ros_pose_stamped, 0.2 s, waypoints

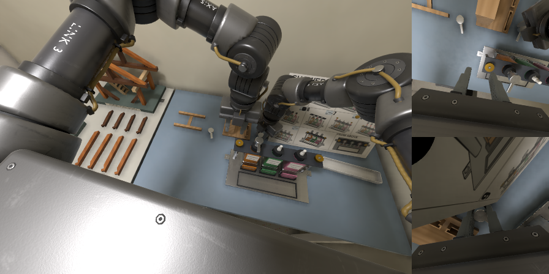R 587 -104 18, 0 0 -100, -61 -79 0, 25. L 449 20 211, 0 0 -100, 8 -100 0, 38. Base. Camera 116 20 675, 50 15 -85, 29 -96 0
right_pose: {position: {x: 0.5870, y: -0.1043, z: 0.0180}, orientation: {x: -0.946, y: 0.324, z: -0.002, w: 0.002}}
right_gripper: {position: 0.0254}
left_pose: {position: {x: 0.4489, y: 0.0196, z: 0.2113}, orientation: {x: -0.999, y: -0.039, z: -0.001, w: 0.001}}
left_gripper: {position: 0.0383}
base: {forward: 0.0000, left: 0.0000, turn_left: 0.000}

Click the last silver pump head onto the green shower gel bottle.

right_pose: {position: {x: 0.5870, y: -0.1042, z: 0.0264}, orientation: {x: -0.946, y: 0.324, z: -0.002, w: 0.001}}
right_gripper: {position: 0.0014}
left_pose: {position: {x: 0.4533, y: 0.0247, z: 0.2087}, orientation: {x: -0.999, y: -0.054, z: 0.001, w: -0.001}}
